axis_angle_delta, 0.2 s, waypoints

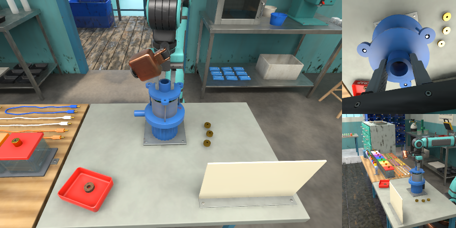R 388 -52 232, 0 0 -100, 0 100 0, 40. Camera 927 -60 582, -75 4 -66, 4 100 2

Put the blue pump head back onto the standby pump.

position: 0.0 0.0 -0.6; gripper: 3.0
